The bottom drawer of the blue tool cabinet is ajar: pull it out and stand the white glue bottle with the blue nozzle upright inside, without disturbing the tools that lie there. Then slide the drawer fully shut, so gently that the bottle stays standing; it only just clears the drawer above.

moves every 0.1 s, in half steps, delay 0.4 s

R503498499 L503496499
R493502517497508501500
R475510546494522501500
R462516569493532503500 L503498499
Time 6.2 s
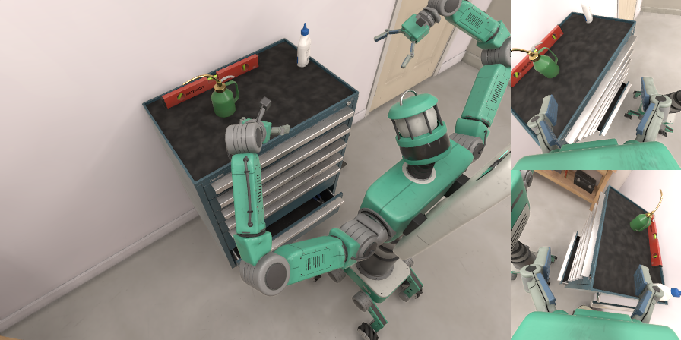C554 R607666483426559469446473579116e717682494 L499669412523559577595503470116e495694308

R456518577492536502500
R455518579492536502500e479494505
R455518579492538504500e477492506
R454518580491538503500e474488502
R457518580492538502500e468482497
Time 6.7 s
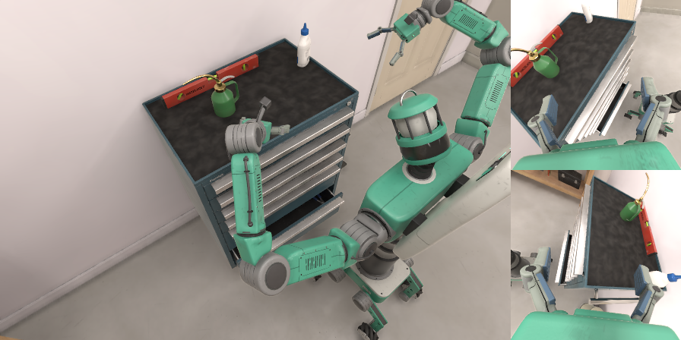C554 R601669494421558480460476589116e716681494 L499669412523560577595503470116e495694308

R457518580493538503500e463480497
R455518579492540504500e459478496
R454518580491540503500e450476495
R454518580492538502500e443470487
R455518579492538502500e432452465
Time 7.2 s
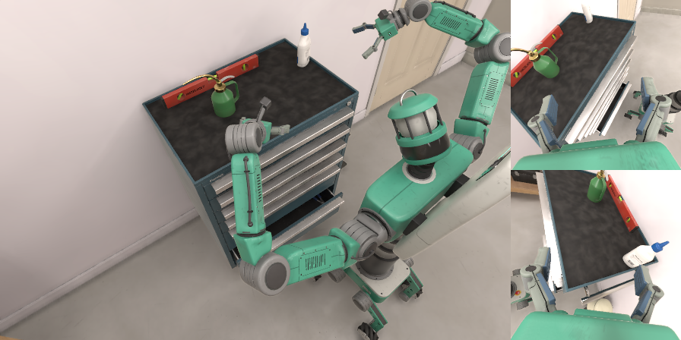C554 R588674516417556503492484598116e710678494 L499669412523560577595503470116e495694308

R455518579493538503500e418440446
R458516578493538503500e403444443
R459516581493540503500e388458447
R461516577493538503500e384476456
R465514568493534503500e387492466
